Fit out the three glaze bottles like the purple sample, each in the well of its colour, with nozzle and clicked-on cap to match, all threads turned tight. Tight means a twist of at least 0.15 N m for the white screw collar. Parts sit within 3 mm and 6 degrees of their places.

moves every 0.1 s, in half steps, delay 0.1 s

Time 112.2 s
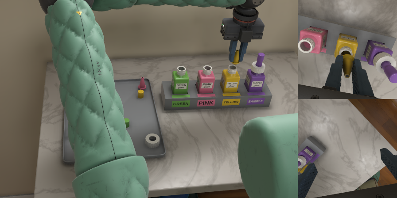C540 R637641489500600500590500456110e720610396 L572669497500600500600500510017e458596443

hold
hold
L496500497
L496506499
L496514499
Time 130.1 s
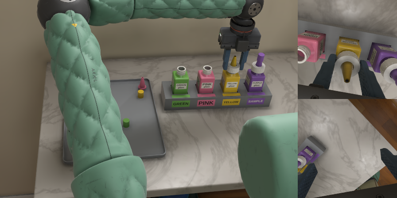C540 R637641489500600500590500456110e720610396 L571677497500600500600500505039e455608448

L498498498500524500500
L498498498500568500494e504528513
L498498498500600500500
L498498498500614500500e504542517
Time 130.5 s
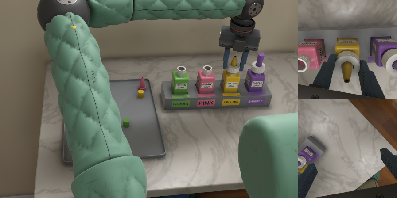C540 R637641489500600500590500456110e720610396 L571677497500600500596500472039e455610448

L498498498500614500500e504538515
L498498498500614500500e504534513
L498498498500612500500
L498498498500614500500e504534513
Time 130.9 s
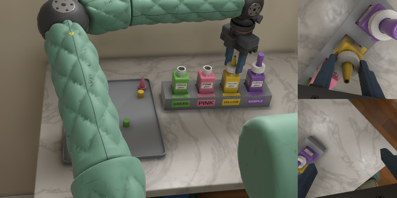C540 R637641489500600500590500456110e720610396 L571677497500600500543500410039e454616450

L496498497500612500500
L496498497500614500500e505532511
L498498498500614500500
L498498498500614500500e507530511
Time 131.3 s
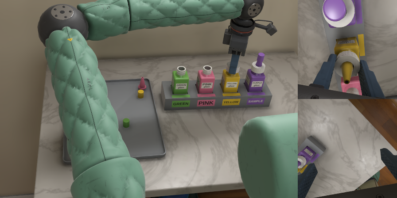C540 R637641489500600500590500456110e720610396 L571677497500600500462500407039e453621452

L496498497500612500500
L496498497500612498500e505528509
L496498497500612500500
L496500497500612500500e507528509
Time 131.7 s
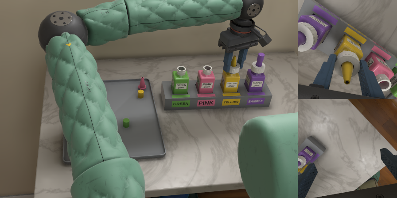C540 R637641489500600500590500456110e720610396 L571678497500600500406500465039e453626453

L498498498500614500500
L496498497500612500500e509526509
L496498497500588500500
L498498498500546500500
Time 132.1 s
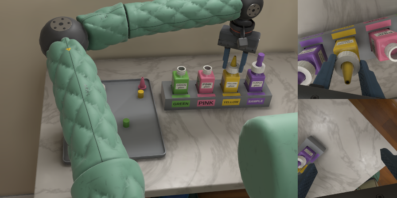C540 R637641489500600500590500456110e720610396 L571678497500600500411500545039e452631454

L498498498
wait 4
L496500499
hold
hold
L498500500500500500510
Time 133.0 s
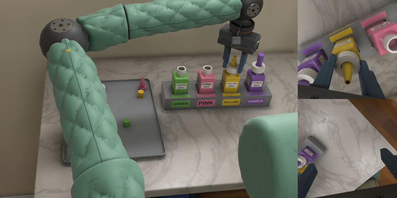C540 R637641488500600500590500456110e720610396 L571678497500600500416500554039e452632454

L498500500500500500509
L498498498
hold
L498496498502476500500
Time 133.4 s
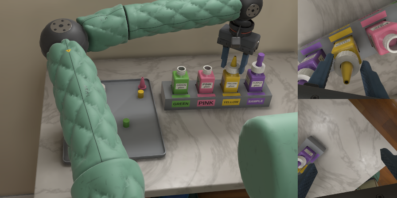C540 R637641489500600500590500456110e720610396 L571678497500600499416500554048e452632454

L498496498500430500500e508492501
L498496498500400500500
L498496498500388500500e512488502
L498498498500384500500
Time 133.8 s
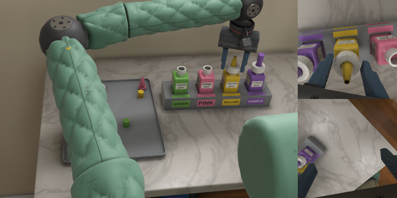C540 R637641488500600500590500456110e720610396 L571678497500600500401500515048e453630453

L498496498500384500500e508484499
L498496498500388500500
L498496498500386500500e510484499
L498498500500386500500
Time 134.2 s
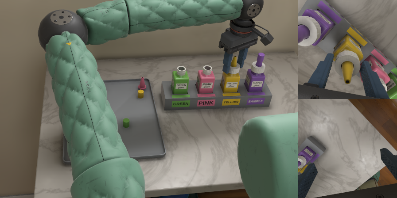C540 R637641489500600500590500456110e720610396 L571678497500600500423500436048e453625452

L498496500502388500500e512482500
L498498498500388500500
L498496498500386500500e512484500
L498498500500386500500
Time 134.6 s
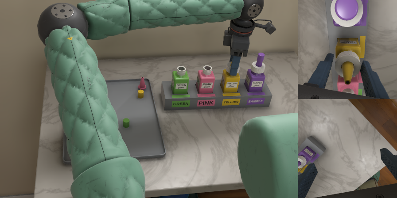C540 R637641489500600500590500456110e720610396 L571678497500600500496500400048e453620451

L498496500500386500500e512478498
L496496497500386500500
L496496497500388500500e512480498
L498498498500386500500
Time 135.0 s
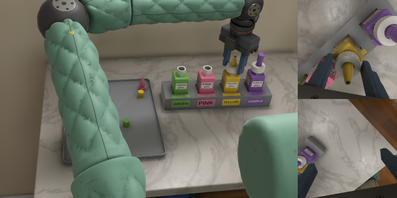C540 R637641489500600500590500456110e720610396 L571678497500600500571500430048e454614450

L498496498500386500500e514480498
L498498500502410500500
L496496499502458500500
hold
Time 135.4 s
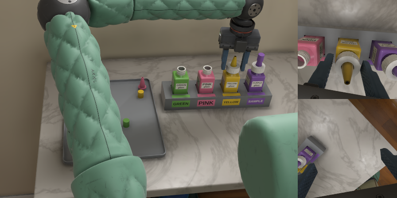C540 R637641489500600500590500456110e720610396 L571678498499600500600501500048e455609448

hold
hold
L498498498500500498485
hold
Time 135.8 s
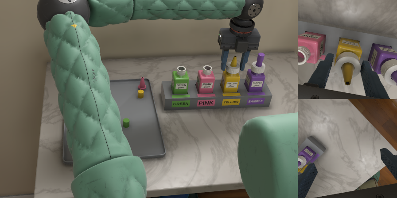C540 R637641489500600500590500456110e720610396 L571678498500600500600500505048e455608448

L498496498500500500500
hold
hold
hold
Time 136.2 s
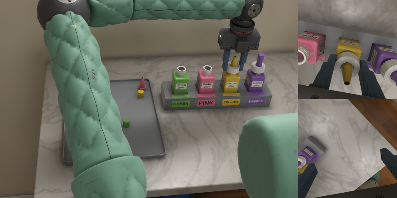C540 R637641489500600500590500456110e720610396 L571678498500600500600500505039e455609448

L498496498500524500492
L498498498500570500500e506528513
L498498498500602500500
L498498498500612500500e504536515
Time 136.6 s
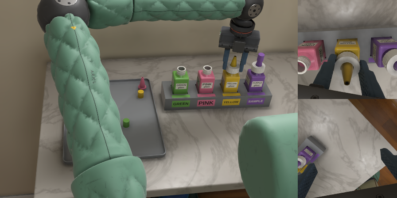C540 R637641488500600500590500456110e720610396 L571678498500600500596500471039e455610448

L498498498498612500500
L499498496500614500500e506536515
L497498495500612500500
L496498497500612500500e506534513
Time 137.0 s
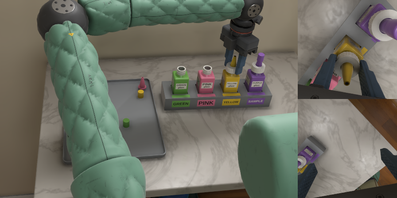C540 R637641489500600500590500456110e720610396 L571678497500600500544500410039e454617450

L496498497500614500500
L496498497500612500500e507530511
L498498498500612502500
L498498498500612502500e510530512
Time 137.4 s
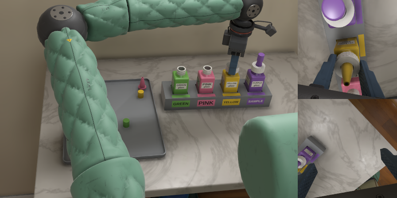C540 R637641489500600500590500456110e720610396 L571678497501600500462500407039e453622451

L498498498500614500500
L496498497500614500500e505528509
L496498497500614500500
L496498497500612500500e507528509
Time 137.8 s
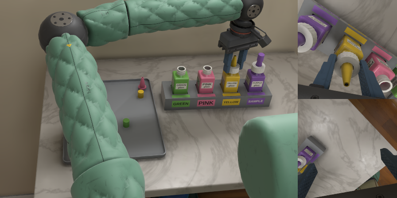C540 R637641489500600500590500456110e720610396 L571678497500600500406500466039e453627453

L496498497500614500500
L496498497500612500500e511526510
L496498497500588500500
L496498497500550500490
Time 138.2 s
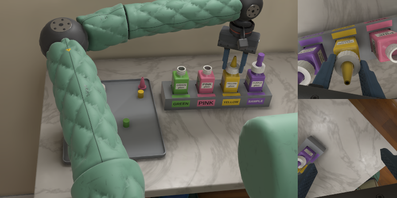C540 R637641489500600500590500456110e720610396 L571678497500600500410500544040e452631454

L496498497500516500490
L498498498500504500490
hold
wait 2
L496498499500522500500
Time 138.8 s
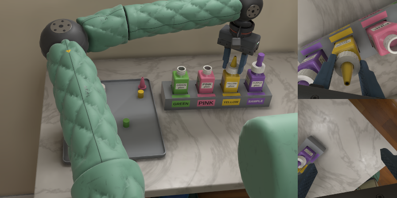C540 R637641489500600500590500456110e720610396 L571678497500600500416500554039e452632454

L496498499500542500500e509510505
L496498499500534500500
hold
hold
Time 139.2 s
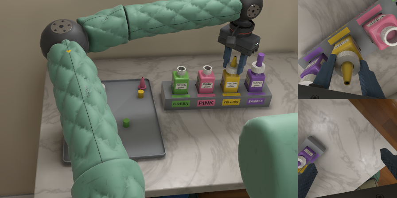C540 R637641489500600500590500456110e720610396 L571678497500600500427500569039e452633454

L496498497500504500511
hold
hold
hold
L498494498
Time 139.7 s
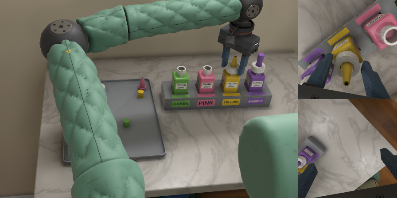C540 R637641489500600500590500456110e720610396 L571679497500600500428500570050e452633454

L498478498500498500500
L498458498500490500500
L498424498502462500500
L496402497502434500500e515450494
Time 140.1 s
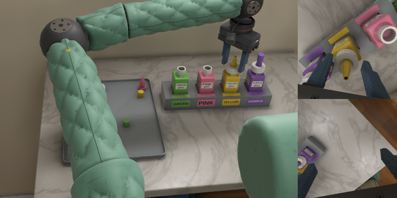C540 R637641489500600500590500456110e720610396 L571675497500600499427500568050e453631454

L484400498500424500500e506446489
L466424497500426500500e490458484
L437466499500420500500e463480479
L413502498500412500500e439498473
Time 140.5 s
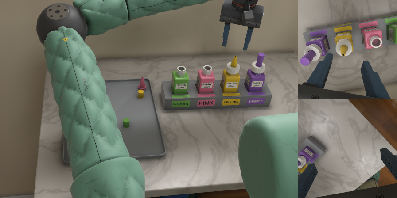C540 R637641488500600500590500456110e720610396 L568656497500600500403500523050e452620450

L401526498500406500500e428512470
L401534498500400500500e428514468
L404536496500398500500e430516466
L406536495500398500500e432516464
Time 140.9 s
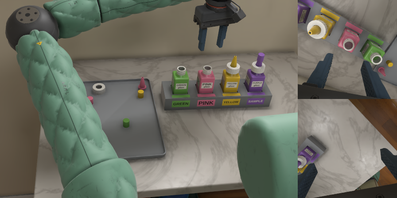C540 R637641489500600500590500456110e720610396 L549660497500600500410500456050e435619442

L406538497500400500500e435518462
L404538496500398500500e437520461
L401538498500398500500e439522459
L399540498500398500500e439522457
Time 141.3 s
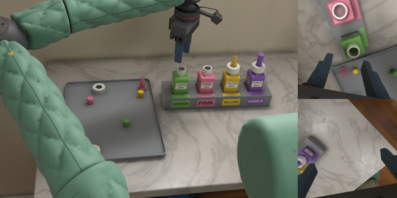C540 R637641488500600500590500456110e720610396 L529669497500600500465500406050e419622433

L399546498500398500500e441528457
L404556496500400500500e445530458
L428568498500412500500e463532473
L458568498500430500500e483532492
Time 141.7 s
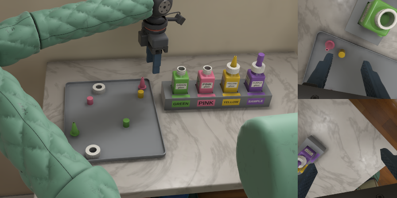C540 R637641488500600500590500456110e720610396 L507680496500600500538500407050e405627421

L480556497500456502500e495526503
L494536497500478500500e505514509
L502516498500492500500
hold
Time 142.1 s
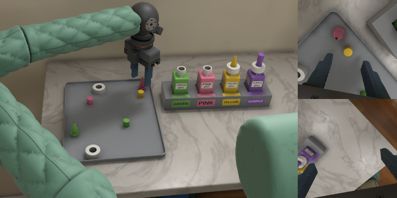C540 R637641489500600500590500456110e720610396 L501692496500600500568500427050e401631418

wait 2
L500496498
hold
L503496496
L505496497
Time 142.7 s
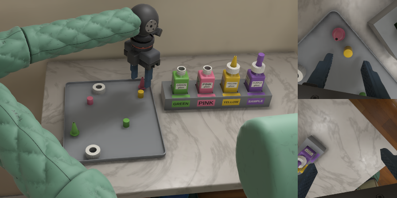C540 R637641489500600500590500456110e720611396 L501693496500600500569500427050e401631419

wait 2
L500496498
hold
L500504498500500500484
L500518498
